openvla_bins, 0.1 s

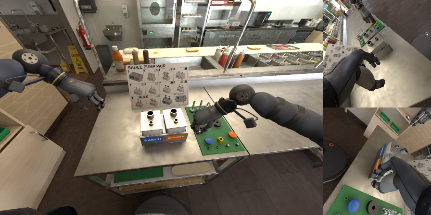R 176 110 498, 1 71 70, -100 5 -4, 5, tips 15 35 124, 24 55 126, 6 55 125, -10 41 60, -21 40 55. L -300 5 465, 0 72 70, -100 3 -3, 44, tips 15 -17 124, 23 -76 126, 6 -77 125, -10 -40 66, -21 -39 59. Base. Camera 563, 0 -71 -71

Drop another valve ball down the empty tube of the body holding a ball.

110 121 125 128 134 134 0 128 128 128 128 128 128 128 128 128 128 128 128 128 128 128 128 128 128 128 128 128 117 128 128 128 128 128 128 128 128 128 128 128 128 128 128 128 128 128 128
